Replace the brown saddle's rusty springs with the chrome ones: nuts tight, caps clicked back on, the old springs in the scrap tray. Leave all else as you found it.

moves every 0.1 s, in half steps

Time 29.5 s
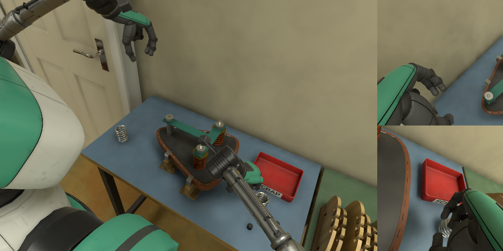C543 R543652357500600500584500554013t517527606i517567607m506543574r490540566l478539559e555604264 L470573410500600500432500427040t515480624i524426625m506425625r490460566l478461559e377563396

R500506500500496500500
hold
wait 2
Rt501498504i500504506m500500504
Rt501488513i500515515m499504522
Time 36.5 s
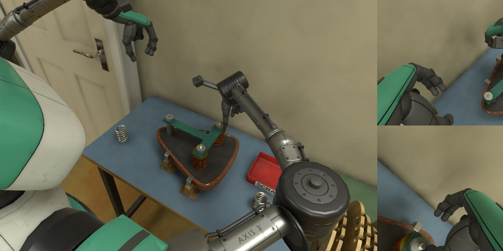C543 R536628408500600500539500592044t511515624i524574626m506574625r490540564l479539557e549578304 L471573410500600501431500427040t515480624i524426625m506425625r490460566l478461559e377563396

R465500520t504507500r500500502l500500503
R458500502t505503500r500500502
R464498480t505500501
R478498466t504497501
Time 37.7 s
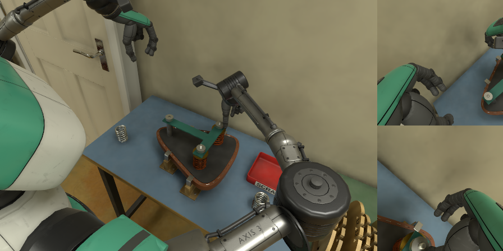C543 R536628407499600500539500592048t511511625i524574626m506574625r490540566l479539560e549577303 L471573410500600501431500427040t515480624i524426625m506425625r490460566l478461559e377563396

R467500519t502508499
R460498503t506506500
R463498482t510502501
R476498466t509496501
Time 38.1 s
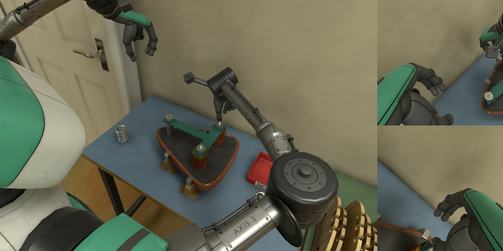C543 R530627410500600500539500592031t510528622i524574626m506574625r490540566l479539560e547577306 L470573410500600500432500427040t515480624i524426625m506425625r490460566l478461559e377563396

R497500458t507491502
R514500460t504485503
R533500474t498484502 L500498496
R544504491t492484502
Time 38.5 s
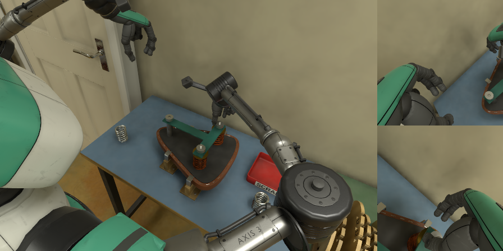C543 R530626404500600501539500592037t527522624i524574626m506574625r490540566l479539560e550577301 L469573410500600500432500427040t515480624i524426625m506425625r490460566l478461559e376563396

R544506513t490489501e498498505
R533508530t489497501
R511508539t488507500
R489508537t491515500
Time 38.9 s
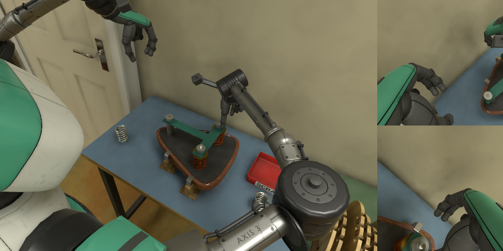C543 R536626407499600500539501592058t516501624i524574626m506574625r490540566l479539560e549577304 L470573410500600501431501427040t515480624i524426625m506425625r490460566l478461559e377564396

R470508522t497519500
R461506505t506520500
R462506485t513517500
R469504471t519513501
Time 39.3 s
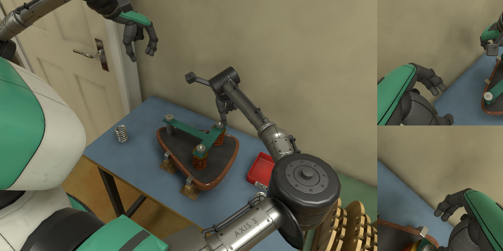C543 R531627409500600499539500592038t495521621i524574626m506574625r490540566l479539560e548577305 L471573410500600501431500427040t515480624i524426625m506425625r490460566l478461559e377564396

R484504465t524507502
R498502468t525500503
R514502482t526493504
R521504498t524488504e503498492
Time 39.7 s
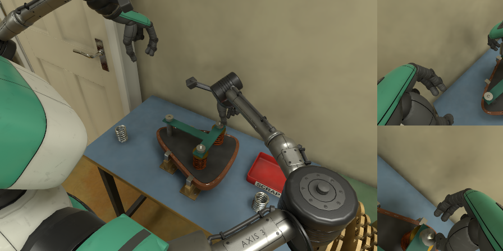C543 R533626404500600500539500592026t509533621i524574626m506574625r490540566l479539560e551577300 L471573410500600500432500427040t515480624i524426625m506425625r490460566l478461559e377564396

R518506519t522486503
R511506532t518486502
R491508538t515488501
R475508535t513490500
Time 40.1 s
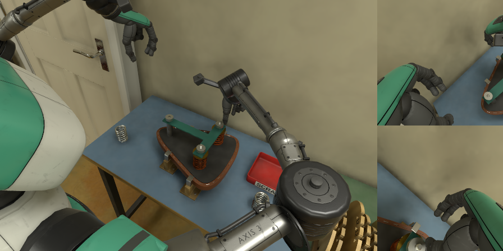C543 R537626409500600500539500592038t519522624i524574626m506574625r490540566l479539560e549577303 L470573410500600501432500427040t515480624i524426625m506425625r490460566l478461559e377564396

R459506521t512491500
R457502500t506492500
R468496478t492500501
R482498466t488504501
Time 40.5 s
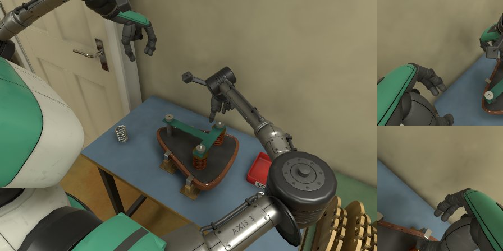C543 R529627410500600500539500592046t530513624i524574626m506574625r490540566l479539560e547577306 L470573410500600500432500427040t515480624i524426625m506425625r490460566l478461559e376563396

R502500463t486506500
R517500467500500500500e515496468
R532498483t494503499e510494477
R540500499t493504499
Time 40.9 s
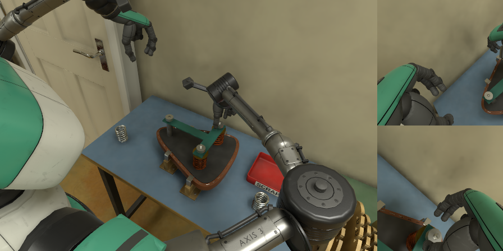C543 R531627403500600500539500592044t520515625i524574626m506574625r490540566l479539560e550576300 L470573410500600500432500427040t515480624i524426625m506425625r490460566l478461559e377563396

R538500520t492506499
R527500535t494510499
R503502542t498511499
R482502535t501507500
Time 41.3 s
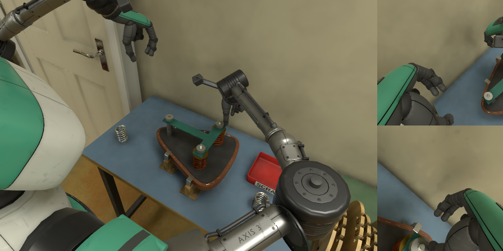C543 R536627409500600500539500592039t512520624i524574626m506574625r490540566l479539560e549577304 L471573410500600500431500427040t515480624i524426625m506425625r490460566l478461559e377563396

R466498518t503500500
R463496499t503497501
R469496480
R481500467t502495501
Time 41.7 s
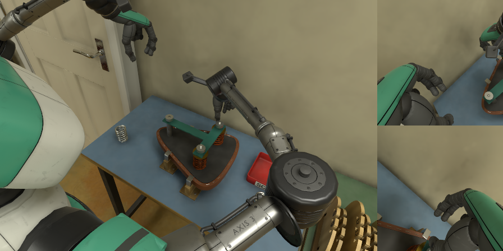C543 R529626410500600500539500592032t515527624i524574626m506574625r490540566l479539560e547577306 L470573410500600500432500427040t515480624i524426625m506425625r490460566l478461559e377563396

R499500460t501490501e515490468
R519500460t498488501e517494466
R535500475t494488501
R545502493t491492500
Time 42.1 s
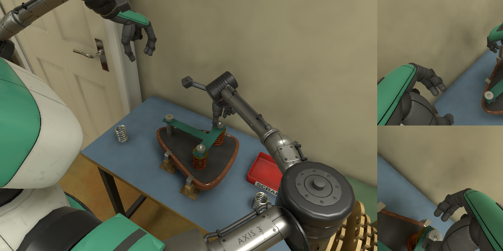C543 R530626404500600500539500592044t521515625i524574626m506574625r490540566l479539560e550576300 L470573410500600500432500427040t515480624i524426625m506425625r490460566l478461559e376563396

R541504516t490499500
R526504533t493504499
R501502540t497506499
R482498535t500506499
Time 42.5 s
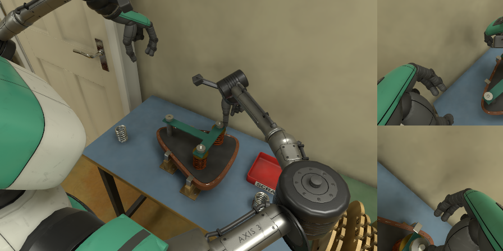C543 R536627409500600500539500592045t510514624i524574626m506574625r490540566l479539560e549577304 L471573410500600500431500427040t515480624i524426625m506425625r490460566l478461559e377563396

R468498517t503506500
R461498498t506504501
R462498480t509501501
R473498465t509495502e511490479
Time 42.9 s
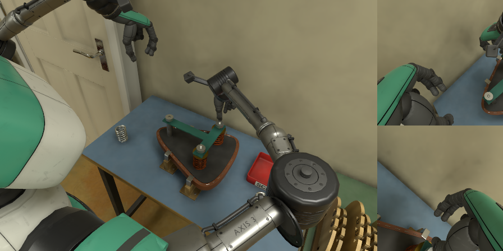C543 R531626411500600500539500592033t509526623i524574626m506574625r490540566l479539560e547577306 L470573410500600500431500427040t515480624i524426625m506425625r490460566l478461559e377563396

R495500459t507490502
R511500457t503485503
R515500462t497485502
R508502471t493488501
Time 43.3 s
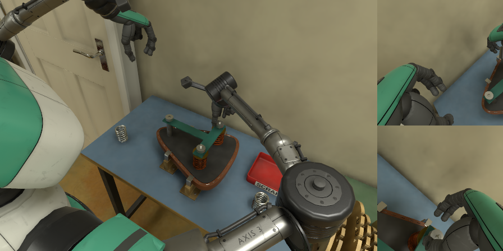C543 R529626404500600500539500592037t523522625i524574626m506574625r490540566l479539560e550576300 L470573410500600500432500427040t515480624i524426625m506425625r490460566l478461559e377564396

R502502484t493494500
Rt496502500
Rt498505500
hold
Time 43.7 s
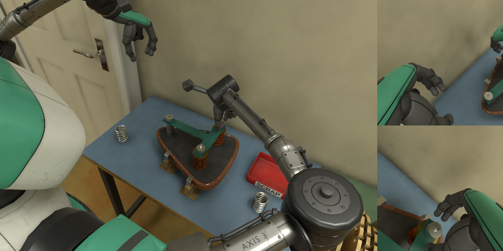C543 R530627401500600500539500592043t515516625i524574626m506574625r490540566l479539560e551576298 L470573410500600500431500427040t515480624i524426625m506425625r490460566l478461559e377564396

Rt500503499
hold
Rt500506500i500494500m500496501
Rt500505500
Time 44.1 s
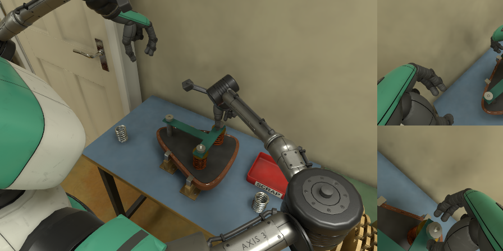C543 R530627401500600500539500592036t515521625i524572626m506572625r490540566l479539560e551576298 L470573410500600500432500427040t515480624i524426625m506425625r490460566l478461559e377564396

Ri500494500m500496500
Rt500505500i500494500m500494500
Rt500500499i500494500m500494500
Ri500494500m500495500
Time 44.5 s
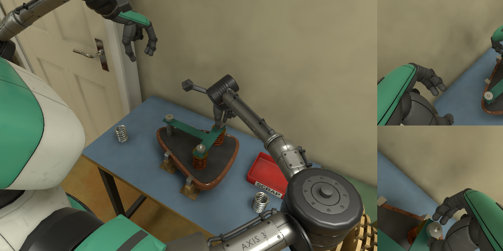C543 R530627401500600500539500592026t515523624i524564626m506566626r490540566l479539560e551576298 L470573410500600500432500427040t515480624i524426625m506425625r490460566l478461559e377564396

Rt500499500i500493500m500494500
Ri500494500m500494500
Ri499493500
Ri499499499m500494500
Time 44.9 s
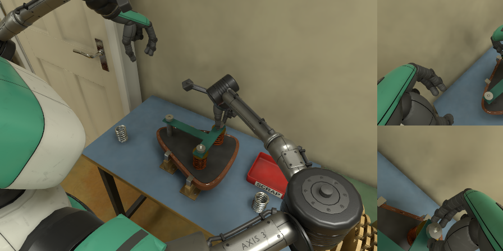C543 R530627401500600500539500592023t515522625i524560627m506560626r490540566l479539560e551576298 L470573410500600500432500427040t515480624i524426625m506425625r490460566l478461559e377564396

Rt500505499i499496498m500498499
Rt501512498i499493498m500496498r500500498l500501499
Rt501518496i498489497m499493496r500500497l501500497
Rt501514497i498491497m500494497
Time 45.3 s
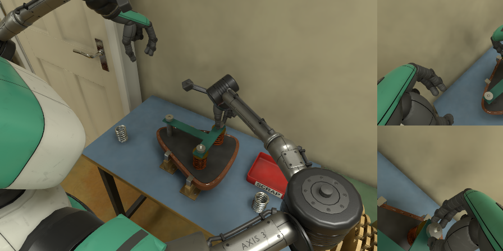C543 R530627401500600500539500592020t515524624i524559626m506559626r490540564l479539558e551576298 L470573410500600500432500427040t515480624i524426625m506425625r490460566l478461559e377564396

R499490498r500500497l501501497
R499476498m500494497r500500497l501501497
R499456498t501514497i498490497m499493497
R499436498t500515496i498489496m499492496r500500497l500500498
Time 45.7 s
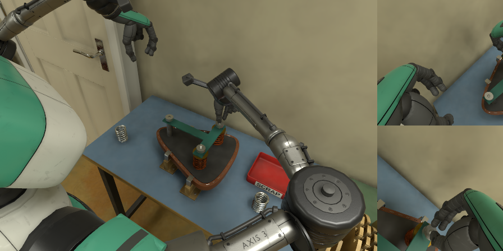C543 R530621401500600500539500592002t516536622i522551623m506554623r490540561l479540555e551575298 L470573410500600500432500427040t515480624i524426625m506425625r490460566l478461559e377564396

R503452486500498500500t500508498i499495499m500496499r500500497l500500498
R514480469500496500500t500506498i500496499m500496499l500500498e511492468
R519504460500494500500t499495503i502502502m501501503r500500507l500499506e516500457
R512506476t499496503i501501502m500501503
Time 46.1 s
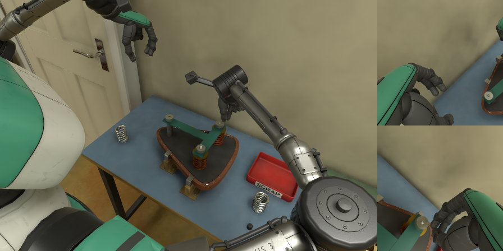C543 R532617395500600500537500593000t515537622i523550624m506552624r490539562l479539556e553573292 L470573410500600500431500427040t515480624i524426625m506425625r490460566l478461559e377564396

R503502492t500498503i501501502m500500503
Rt500503501m500498501
Rt500502500i500502500m500503500
Rt500495500i500511500m500511500
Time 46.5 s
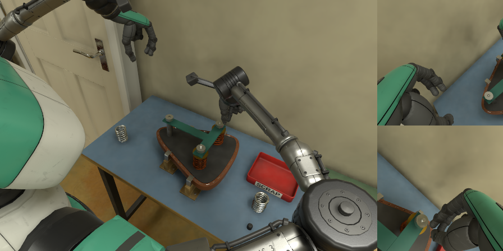C543 R532617395500600500536500593000t515537624i524551626m506551625r490540566l479539560e553573292 L470573410500600500432500427040t515480624i524426625m506425625r490460566l478461559e377564396

Rt500489500i501519501m500516500
Rt500484500i500520500m500519500
Rt500487500i500515500m500514500
Rt500491500
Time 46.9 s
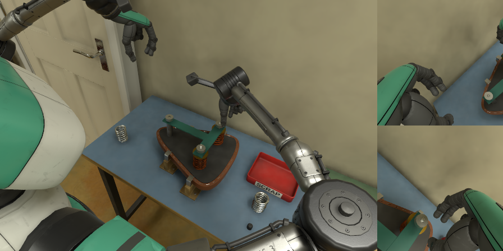C543 R532617395500600500536500593036t515522624i524573626m506573625r490540566l479539560e553573292 L470573410500600500432500427040t515480624i524426625m506425625r490460566l478461559e377564396

hold
hold
hold
hold
R496486506
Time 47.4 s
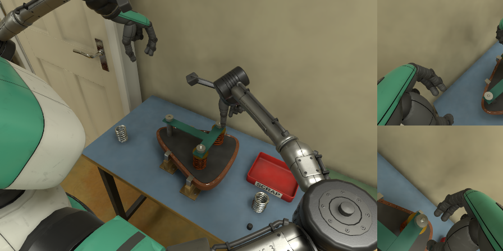C543 R532617395500600500536500593040t515519624i524575626m506574625r490540566l479539560e553573292 L470573410500600500432500427040t515480624i524426625m506425625r490460566l478461559e377564396

R492478514500502500500
R488488524
R486512529500502500500
R490540523500504500500
